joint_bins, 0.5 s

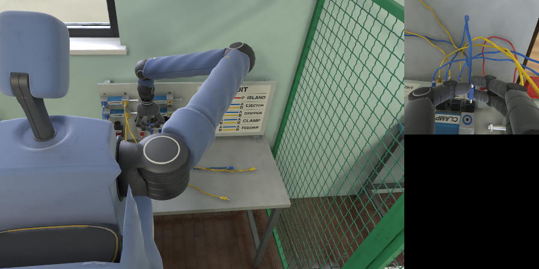R joints 95 34 -113 103 -67 -7 66, 773 -165 238, 12 0 -99, -3 100 -1, 2, tips 0 -14 158, 15 7 161, -15 14 160. Torso joints 914. Base. Camera -428 -253 1289, 73 -11 -68, -11 -99 5

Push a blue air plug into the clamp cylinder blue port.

126 125 129 118 130 130 120 0 128 128 128 128 128 128 128 128 128 128 128 128 128
